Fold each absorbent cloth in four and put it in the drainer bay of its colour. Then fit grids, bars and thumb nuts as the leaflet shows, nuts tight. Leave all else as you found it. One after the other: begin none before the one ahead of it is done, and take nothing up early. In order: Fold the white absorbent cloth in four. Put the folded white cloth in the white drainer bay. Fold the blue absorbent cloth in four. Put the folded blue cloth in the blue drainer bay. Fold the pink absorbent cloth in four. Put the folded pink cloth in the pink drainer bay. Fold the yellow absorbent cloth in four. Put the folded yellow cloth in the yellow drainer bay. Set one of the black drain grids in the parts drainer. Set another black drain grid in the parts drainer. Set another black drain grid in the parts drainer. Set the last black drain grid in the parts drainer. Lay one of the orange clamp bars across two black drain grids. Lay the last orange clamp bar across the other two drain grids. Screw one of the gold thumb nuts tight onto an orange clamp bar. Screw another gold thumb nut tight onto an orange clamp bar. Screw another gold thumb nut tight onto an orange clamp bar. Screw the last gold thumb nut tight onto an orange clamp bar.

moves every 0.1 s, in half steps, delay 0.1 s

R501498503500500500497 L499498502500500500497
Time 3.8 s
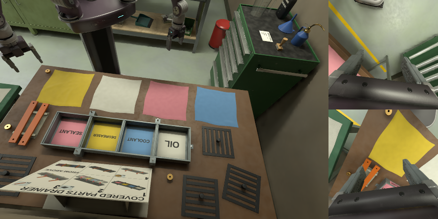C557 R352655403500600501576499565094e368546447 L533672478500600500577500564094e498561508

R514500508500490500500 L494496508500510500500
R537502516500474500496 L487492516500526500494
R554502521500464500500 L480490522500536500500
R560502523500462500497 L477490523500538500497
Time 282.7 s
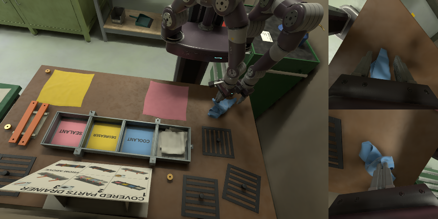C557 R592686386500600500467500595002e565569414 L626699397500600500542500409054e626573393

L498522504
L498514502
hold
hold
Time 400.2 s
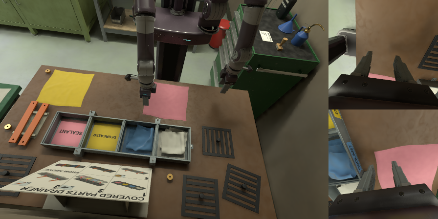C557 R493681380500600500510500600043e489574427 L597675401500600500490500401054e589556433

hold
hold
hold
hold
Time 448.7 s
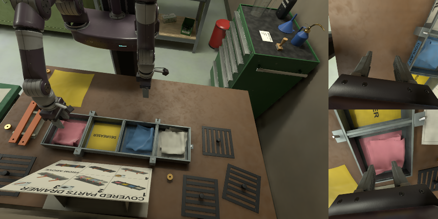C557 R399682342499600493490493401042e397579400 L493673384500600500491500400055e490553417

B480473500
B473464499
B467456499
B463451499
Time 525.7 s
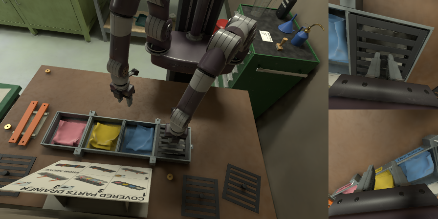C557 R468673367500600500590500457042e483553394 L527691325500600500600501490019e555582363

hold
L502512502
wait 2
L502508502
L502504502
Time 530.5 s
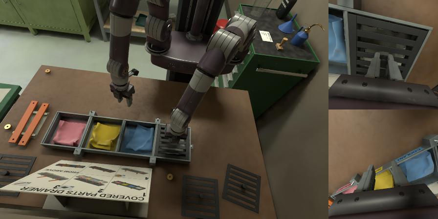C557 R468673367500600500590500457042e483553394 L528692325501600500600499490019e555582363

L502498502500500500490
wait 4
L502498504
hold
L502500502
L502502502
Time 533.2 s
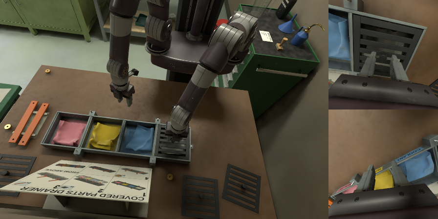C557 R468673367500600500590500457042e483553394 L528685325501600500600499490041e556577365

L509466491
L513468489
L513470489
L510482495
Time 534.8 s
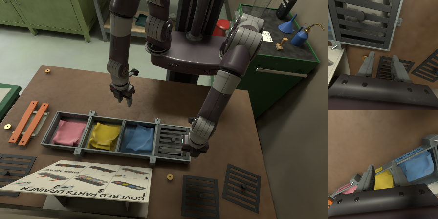C557 R468673367500600500590500457042e483553394 L544678300499599488599500489042e568577357

L538504438486502501500
L532504442488502501500
L531508449490500501500
L529510451490500501500
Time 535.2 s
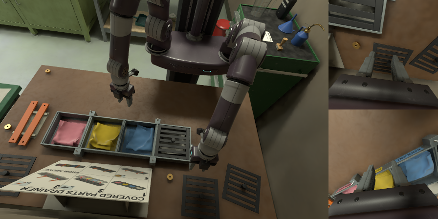C557 R468673367500600500590500457042e483553394 L551680288498598480599500488042e572582353

L525512453490500501500
L524516455492500501500
L522520458492500501500
L520522460492500501500
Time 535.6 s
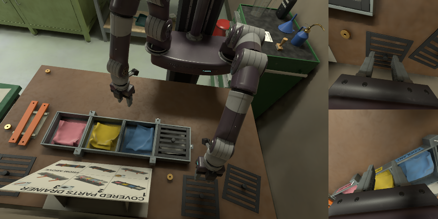C557 R468673367500600500590500457042e483553394 L556684278497597475599500488042e575589349

L518524464492500501500
L515526466492500501500
L511526471492500501500
L506518483
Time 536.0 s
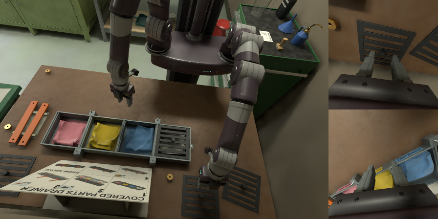C557 R468673367500600500590500457042e483553394 L559689271497596471599500488042e577598346

hold
hold
hold
hold
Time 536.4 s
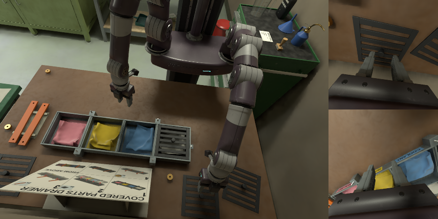C557 R468673367500600500590500457042e483553394 L560690270497595470599500488042e577599346

L500508498498500500503
L497516494
L495522492500500500495
L495522492500500500494
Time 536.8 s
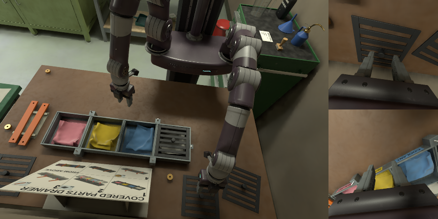C557 R468673367500600500590500457042e483553394 L559693269497595470599500488040e577603345

L495522492
L495520492
L497520494
L500516496
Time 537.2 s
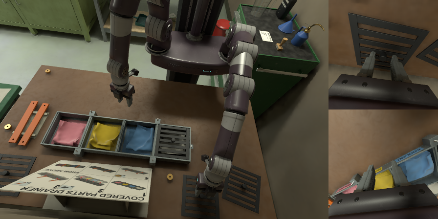C557 R468673367500600500590500457042e483553394 L558698267497595470599500488039e576612345

L502516496500500500503
L502514496
L502510498498500500497
hold
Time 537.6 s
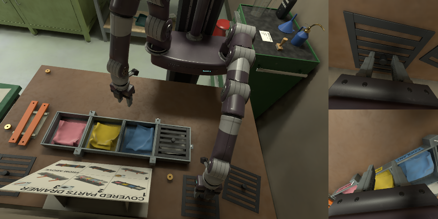C557 R468673367500600500590500457042e483553394 L558701266497595470599500488037e576618345

hold
L500496504500500500491
hold
hold
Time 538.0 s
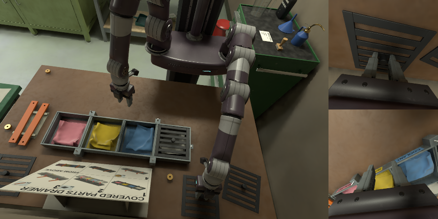C557 R468673367500600500590500457042e483553394 L557701266497595470599499488028e576618345

L502498502
L502498502500500500492
hold
hold
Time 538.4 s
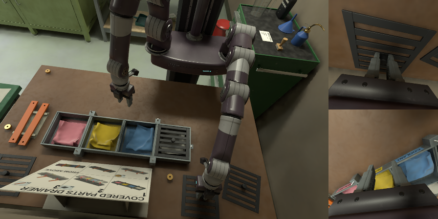C557 R468673367500600500590500457042e483553394 L558701266497595470599499488020e576618345

hold
L502498504500500500491
hold
hold
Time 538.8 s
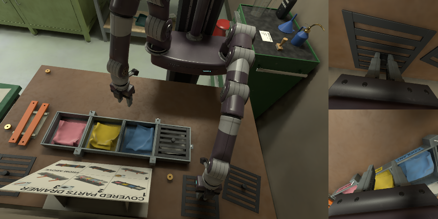C557 R468673367500600500590500457042e483553394 L558701266497595470599499488019e576618345

hold
L502498504500500500491
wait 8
L502498504
hold
hold
R484496504500494500500 L503484506
R468494505500490500500 L501470508
R459494508500488500500 L501462510
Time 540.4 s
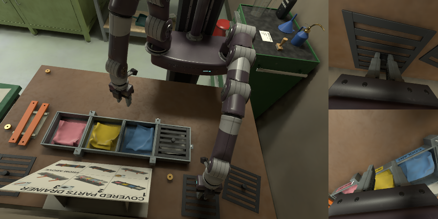C557 R465673367501600500592499460042e481553394 L558699266497595469599499488019e576614345

R458494506500488502500 L499464514
R460494506500488502500 L502464516
R462494506500488502500 L502466518
R463494508500488500500 L500468522
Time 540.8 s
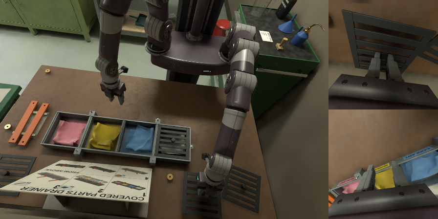C557 R456672368501600500595500468042e477553396 L557692269497595469599499488019e576603345

R465494508500488500500 L499468528
R466494505500490502500 L498468536
R468494505500488502500 L495468545500498500500
R472494505500488502500 L493468551
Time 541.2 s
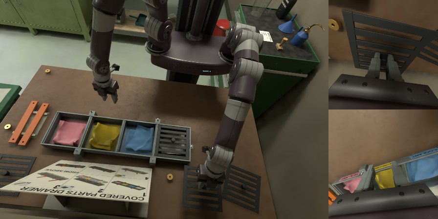C557 R448671369501600500597499477042e473554396 L556686275497595469599499489019e575591349

R477494506500488502500 L492470557
R480494504500488500500 L492472559
R484496504500488500500 L490476561502498500500
R490498503500490502500 L486482560
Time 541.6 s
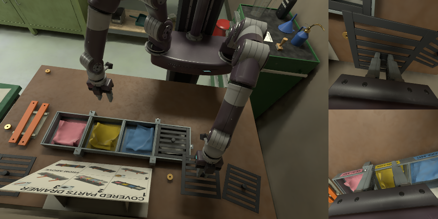C557 R444671369501600501599499485042e471555397 L554680287497595469599500490019e573579355

R496498502498490502500 L486488556
L481490554
R500498502500498500500 L478492557
L472494557
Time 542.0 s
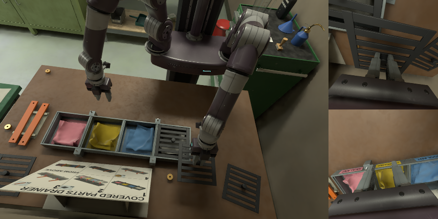C557 R443671369500600500600500490042e470555397 L549678298497595469600499490019e571572361

R502498502 L466496560
L462496560
L460496558
L455496555
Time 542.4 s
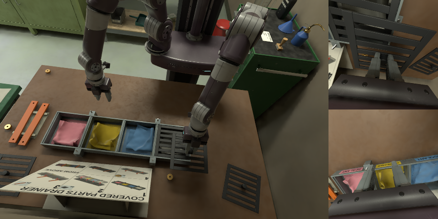C557 R443671369500600500599500490042e470555397 L541678310498595469599499490019e566569367

L453498551
L450498545
L448496538
L445498530
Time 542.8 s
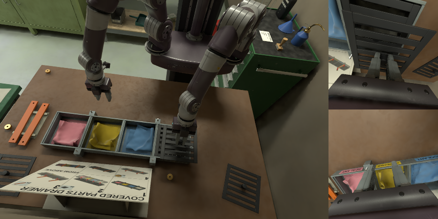C557 R443671369500600500599500490042e470555397 L530678319498595470600499490019e559569373

L442500524
L436500523
L430500521
L428500521
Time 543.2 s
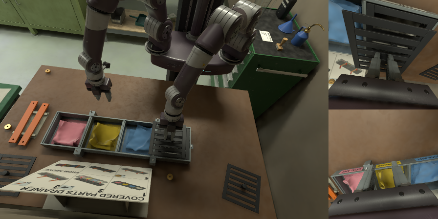C557 R443671369500600500599500490042e471555397 L516678324498595470600499490019e552572376

L426502520498500502500
L429502517
L433504517
L443504514
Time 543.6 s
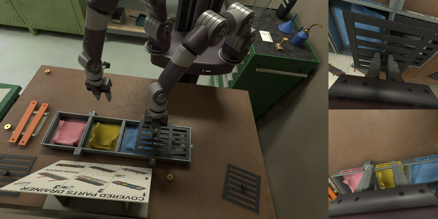C557 R443671369500600500599500490042e471555397 L501679327498595469600499490019e544578378

L453504509
L462506506
L467508507
L471510507
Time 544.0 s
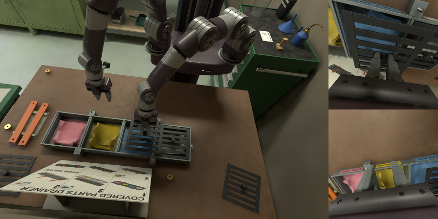C557 R443671369500600500599500490042e471555397 L492681328498595469600499490019e539584379

L474514505
L476516504
L480518504
L484520504
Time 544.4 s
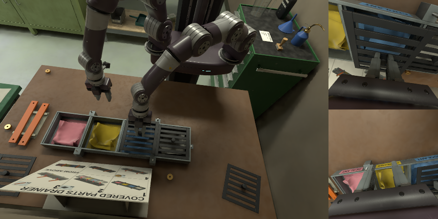C557 R443671369500600500599500490042e471555397 L487685329498595469600499490019e536590380

L490520501
L496512502
hold
hold
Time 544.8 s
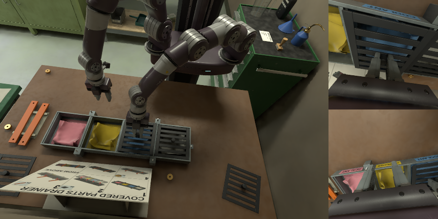C557 R443671369500600500599500490042e471555397 L485688329497595469600500490019e535594380

hold
hold
hold
R504496502 L502496500
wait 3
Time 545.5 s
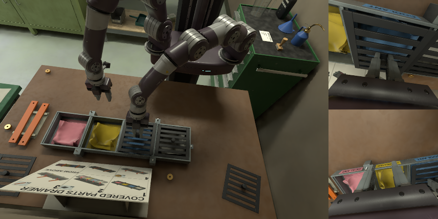C557 R443670369500600500599500490042e471555397 L485688329497595469600500490019e535594379

L502500502
L500502502
L500502502
L500502502
L502502502
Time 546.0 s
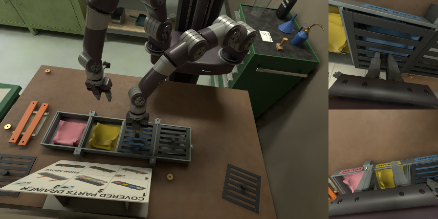C557 R443670369500600500599500490042e471555397 L485689329497595469600500490019e534595379

L502502502
L502502502
L502502502
L502502502
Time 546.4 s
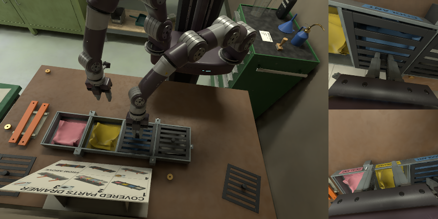C557 R443670369500600500599500490042e471555397 L485690329497595469600500490019e534596379

L502502502
L502502502
L502502502
hold
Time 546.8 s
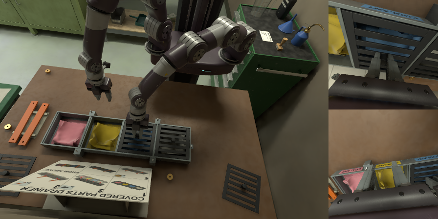C557 R443670369500600500599500490042e471555397 L485691329497595469600500490019e534597379

L502500502
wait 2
L502498502
L502498502500500500514
hold
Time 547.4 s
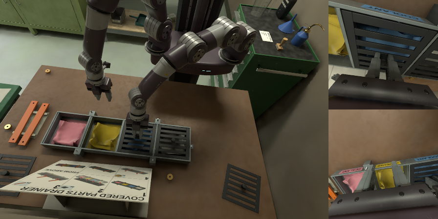C557 R443670369500600500599500490042e471555397 L484691329497595469600500490019e534597379

L502498502500500500506
hold
L502494502
L505474508
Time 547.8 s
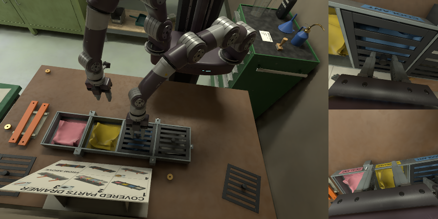C557 R443670369500600500599500490042e471555397 L484691329497595469600499490038e534597379

L505456514500500500504
L503450512
L505456510
L510466503502500500500
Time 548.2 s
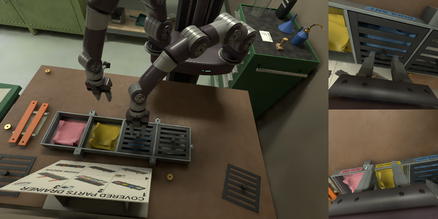C557 R443670369500600500599500490042e471555397 L485683330497595469600500490042e535589381

L520476498502502500500
L535482492502504500500
L549482489502504500500
L561484486504504500500
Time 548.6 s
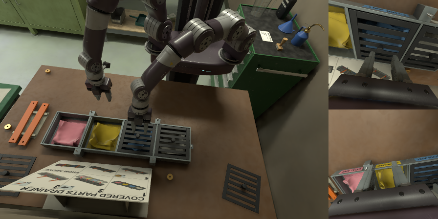C557 R443670369501600500599500490042e471555397 L490679329497595470599500488042e540582380

L567486483
L570490481502502498500
L570494481502504498500
R502498502 L572496479502504500500
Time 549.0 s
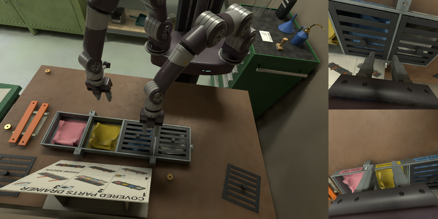C557 R443670369500600500599500490042e471555397 L503676326496596472599500486042e547575377

L572498479502504500500
L576500476502504498500
L578500474502504498500
Re500502500 L581500470502504500500e539480472
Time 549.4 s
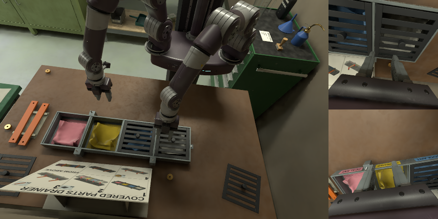C557 R443670369500600500599500490042e471555397 L518677321496596474598500482042e556571373

L587500467504504500500
L591500465502504498500
L591500467502504498500
L591500465502504498500
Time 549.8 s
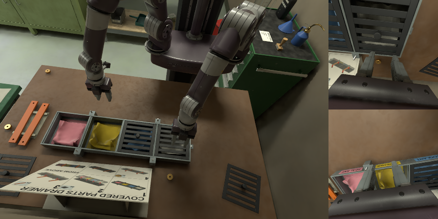C557 R443671369501600500599499490042e471555397 L536677313495597476598500479042e565568367

L589500465502504500500
L587500463502504500500
L585500463502506498500
L583500463
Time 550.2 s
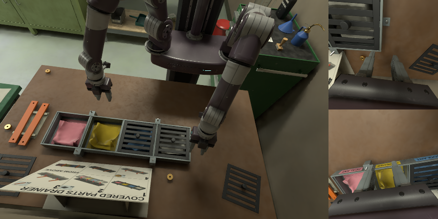C557 R443670369500600500599500490042e471555397 L555677306494597478597500476042e576568361

L579502466500504500500
L577504466500504500500
L573504466500504498500
L571506467500504498500
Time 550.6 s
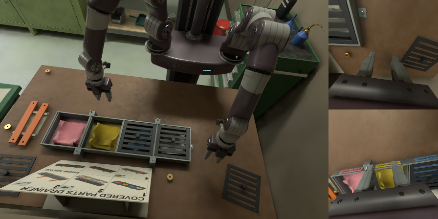C557 R443670369500600500599500490042e471555397 L571678298494597479596500472042e585570357

L569510467500506500500
L567516467500504500500
L567518467500504498500
L565518465500504498500
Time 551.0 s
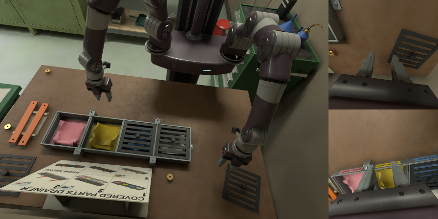C557 R443670369500600500599500490042e471555397 L585681291493598480595500469042e594576352

L563520465500504500500
L563522465500504500500
L561524466500504498500
L559526466500504498500
